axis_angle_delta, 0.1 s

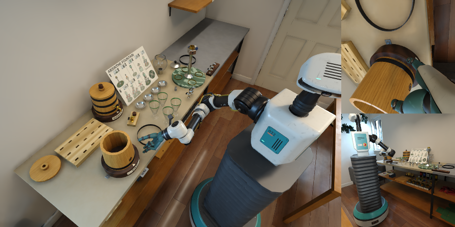R 424 -480 986, 85 -52 7, 5 -4 -100, 90, tips 14 43 124, 27 143 97, 5 153 102, -10 43 56, -21 42 51. Base. Camera 688 74 1857, -44 -51 -74, -78 62 3

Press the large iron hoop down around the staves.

position: 0.4 -0.3 0.1; rotation: -0.53 0.78 0.34 4.6; gripper: 9.0; thumb: 0.0 0.1 0.0; index: 0.1 0.0 0.0; middle: 0.0 0.0 0.0; ring: 0.0 -0.1 0.0; little: 0.0 -0.1 0.0
